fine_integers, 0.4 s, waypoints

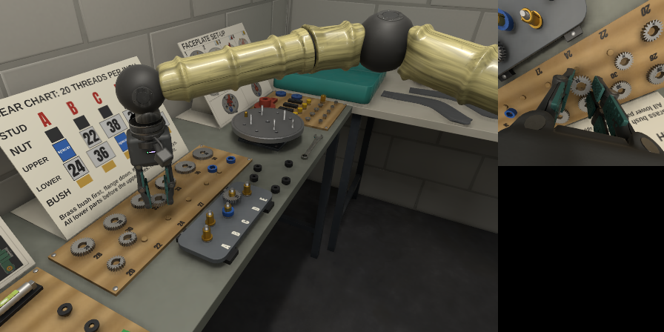R 868 48 64, 0 0 -100, 57 82 0, 33. Camera 356 402 509, 51 -67 -53, -79 -61 1
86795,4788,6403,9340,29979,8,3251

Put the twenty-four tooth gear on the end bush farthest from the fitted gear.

79741,4785,10326,9340,30012,-15,24
